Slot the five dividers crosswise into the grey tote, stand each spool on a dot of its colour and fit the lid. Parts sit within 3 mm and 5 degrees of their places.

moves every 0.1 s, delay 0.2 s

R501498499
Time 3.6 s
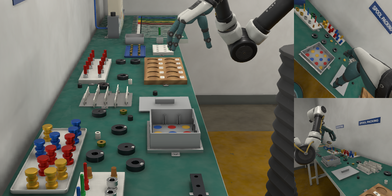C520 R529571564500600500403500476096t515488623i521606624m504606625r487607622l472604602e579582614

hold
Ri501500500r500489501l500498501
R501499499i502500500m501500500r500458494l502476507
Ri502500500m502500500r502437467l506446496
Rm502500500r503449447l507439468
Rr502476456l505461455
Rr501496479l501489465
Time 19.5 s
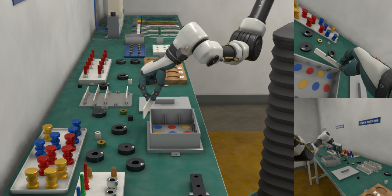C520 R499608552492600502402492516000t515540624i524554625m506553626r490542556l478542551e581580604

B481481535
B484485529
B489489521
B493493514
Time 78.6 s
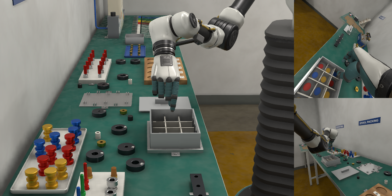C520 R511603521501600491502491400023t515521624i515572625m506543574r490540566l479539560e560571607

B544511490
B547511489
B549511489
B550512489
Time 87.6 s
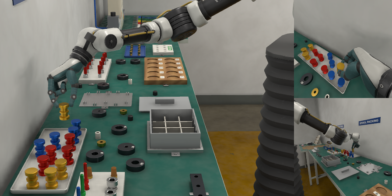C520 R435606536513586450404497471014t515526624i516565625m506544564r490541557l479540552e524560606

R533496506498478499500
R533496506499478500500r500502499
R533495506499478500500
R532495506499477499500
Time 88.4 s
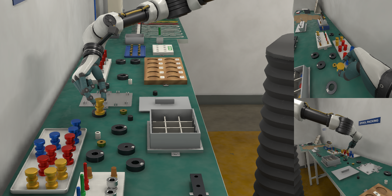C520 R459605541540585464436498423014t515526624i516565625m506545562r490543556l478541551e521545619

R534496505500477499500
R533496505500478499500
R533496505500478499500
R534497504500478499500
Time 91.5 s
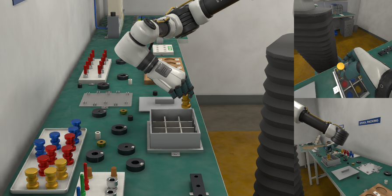C520 R524606552542581540571498430014t515526624i516565625m506545562r490543556l478541551e527561614

R501505499501502500500
R502513498502504500500
R502523498
R502529499501502500500
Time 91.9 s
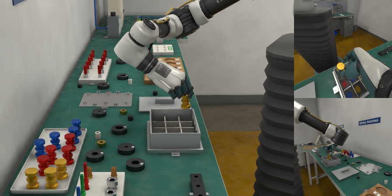C520 R523606552543581540571498429014t515526624i516565625m506545562r490543556l478541551e527562613

R501530499
R501527499
R501520499500500500500
R501513500
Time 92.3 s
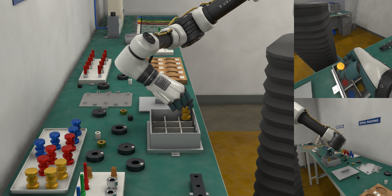C520 R524617552545580540568499427014t515526624i516565625m506545562r490543556l478541551e532569610

R501505500
hold
hold
Rt500506499i500495499
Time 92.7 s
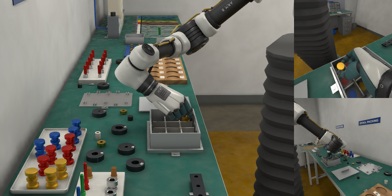C520 R524623551545580540568498427014t516526624i516565625m506545562r490543556l478541551e534573607

Rt501500500i500499500
Rt500498500i500502500
hold
hold
hold
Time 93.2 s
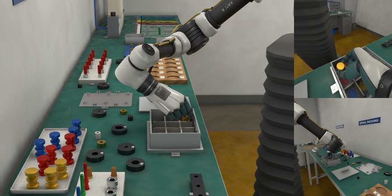C520 R524623551545580540568499427016t516525624i515567625m506545562r490543556l478541551e534573607

hold
R500497499
R500492499t499498500
R501484500
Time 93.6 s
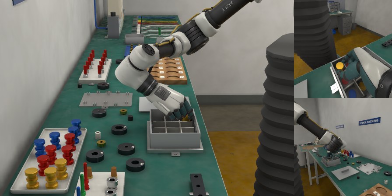C520 R524623551545580540568499427016t516525624i516568625m506545562r490543556l478541551e534573607

R495477499499502502500t499500500i500501500m500499505r500498504l500500503
R484473495496506505500i500502500m500499506r500499503l500499503
R471477491493510508500m500501507r500498507l501498506
R462485487491513511500m500500506r500499504l500499504
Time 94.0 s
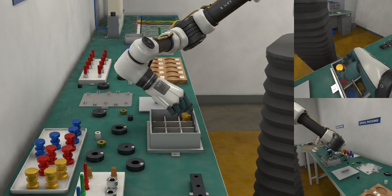C520 R522617551544581539567499426018t515524624i516568625m506544565r490542558l478541552e532570609

R458493486490514513500m500500505r500500504l500500503
R456496485490514514500m500499504r500500502l500500502
R456496485491514515500i499500500r500500502
R457496485492515515500
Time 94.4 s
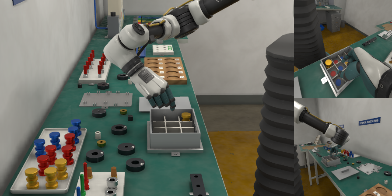C520 R508613546537590522555499416018t515524624i516570625m507544572r490541563l478540557e526561613

R457496485493515515500r500500502l501500501
R457497485493515516500r500499501
R457497484494515516500r500499501
R458497484495514516500
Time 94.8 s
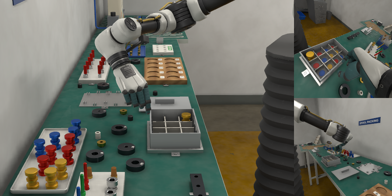C520 R490612540522597507538498408018t515524624i515570625m507543574r490541565l479540559e524557613

R458497484495514516500
R458498483496514517500
R458498483497515517500
R458498483498515517500
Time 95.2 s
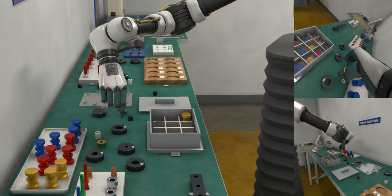C520 R473612534502600498521498402018t515524624i515570625m507543574r490540566l479540559e524558611

R458498483499515517500
R458498483499515518500
R459498482500515518500
R458498482501515518500
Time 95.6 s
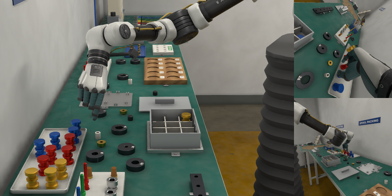C520 R456611528481598498502498400018t515524624i515570625m507543574r490540566l479540559e525564603

R460499482502514517500
R462499483503513516500
R471502485503510513500
R481506490502507509500
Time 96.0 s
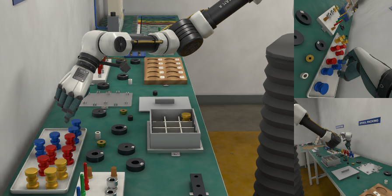C520 R438611521460592504484497401018t515524624i515570625m507543574r490540566l479540559e527569588

R492510495501504505500
R498508499
R501505499
hold
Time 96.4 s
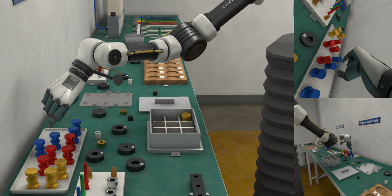C520 R431614518452587510475498403018t515524624i515570625m507543574r490540566l479540559e528570576

R502499500
hold
hold
hold
hold
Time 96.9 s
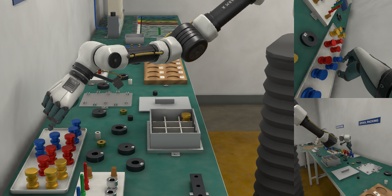C520 R430615518451587510475498403018t515524624i515570625m507543574r490540566l479540559e528570575

hold
R502497501
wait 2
R502498501
hold
R502499501t500496500i500504500
R501505500
R501513500
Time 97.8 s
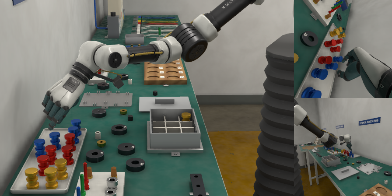C520 R431615518451587510475498403018t515524624i515570625m507543574r490540566l479540559e528570575

R501518500
R501517500
R501510500
hold
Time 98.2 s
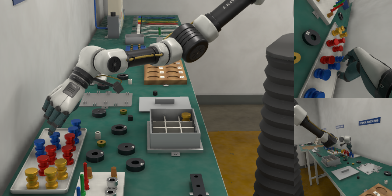C520 R430619518451587510475498403023t515520624i515574625m507543574r490540566l479540559e529571573

R502498501500501501500
hold
hold
hold
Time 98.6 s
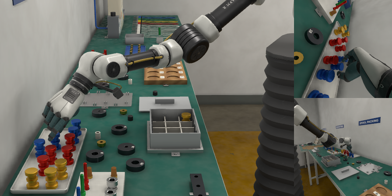C520 R430622518451587510475497403024t515520624i515574625m507543574r490540566l479540559e529571572

Rt500505500i500495500
hold
hold
Rt500503500i500495500
Rt500503500
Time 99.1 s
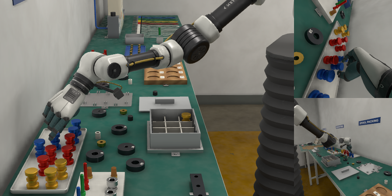C520 R430623518451586511475497403019t515524624i515571625m507543574r490540566l479540559e529571572

Ri500495500
Rt500501500i500498500
Rt500505499i501494498m500500498r500500498l500500499
Rt501509498i502491497m500500497r500500497l500500497
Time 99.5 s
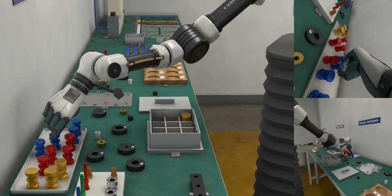C520 R430622518451587511475497403015t515525624i515567626m507543574r490540566l479540559e529571572

Rm500500497
R502493500t501511498i501491498m500500497r500500497
R502485500m500500497r500500497l501501498
R501474500i501490498m500500497l501501498
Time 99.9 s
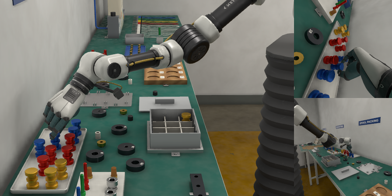C520 R430622518451587511475497403014t515526624i516566625m507543571r490540563l479540556e529571572

R501464501m500500497r500500497l500501498
R502462501t501510497i501489497m500500497l500500498
R502466501m500500497r500501497l500500498
R502476500m500500497l500501498
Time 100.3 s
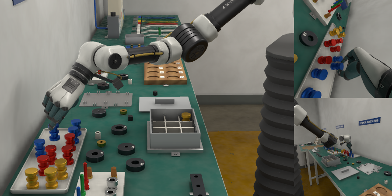C520 R430613518451586510475497403013t515527624i516566625m507544567r490540560l479541554e529570574

hold
R501495500m500501498r499501499l500501498
R501497501
hold
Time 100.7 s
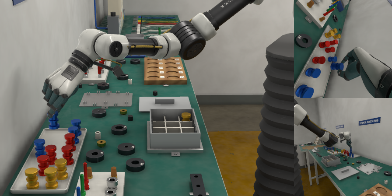C520 R430606518451587511475497403013t515527624i515566625m507544564r491541557l478542552e527569577

Rr500501499
R502498500
R502499500
Re501492496
Re502486495
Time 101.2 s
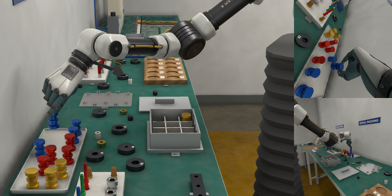C520 R430606518451587511475497403014t515527624i515566625m507545563r490542556l478542551e527569577

Re503481493
Re503480492
Re503480492
Re502479492
